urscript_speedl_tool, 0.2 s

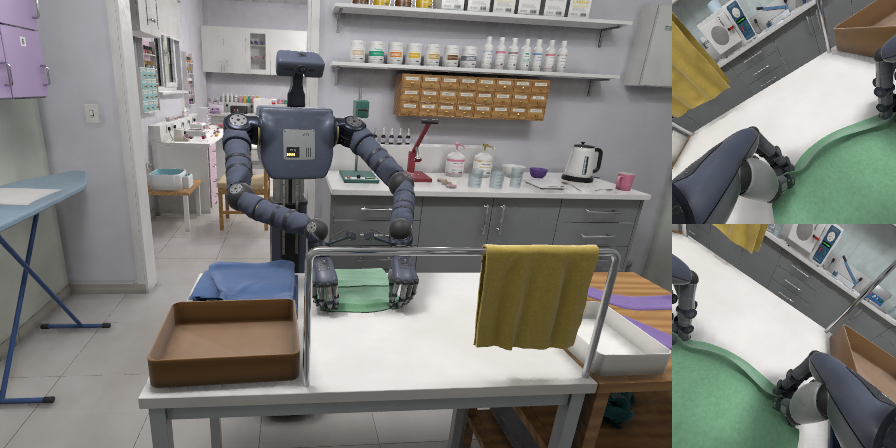R 15 596 1089, 14 99 -2, 15 -4 -99, 1, tips 16 38 125, 23 52 126, 5 55 125, -13 47 122, -28 49 109. L 192 596 1114, -13 99 -6, -16 4 99, 0, tips 15 -37 125, 21 -52 126, 4 -54 125, -13 -47 122, -28 -49 110. Base. Camera 614, 1 31 95, 100 -4 0

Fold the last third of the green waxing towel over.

speedl(in_tool([0.000, 0.000, 0.000, 0.00, 0.00, 0.00]), a=5) # right
rq_move(255) # right
set_thumb([0.000, 0.000, 0.000]) # right
set_index([0.000, 0.000, 0.000]) # right
set_middle([0.000, 0.000, 0.000]) # right
set_ring([0.000, 0.000, 0.000]) # right
set_little([0.000, 0.000, 0.000]) # right
speedl(in_tool([0.002, 0.000, 0.001, 0.00, 0.00, 0.00]), a=5) # left
rq_move(255) # left
set_thumb([-0.002, -0.005, 0.004]) # left
set_index([0.000, 0.000, 0.000]) # left
set_middle([0.000, 0.000, 0.000]) # left
set_ring([0.000, 0.000, 0.000]) # left
set_little([0.000, 0.000, 0.000]) # left
set_base([0.000, 0.000, 0.00])
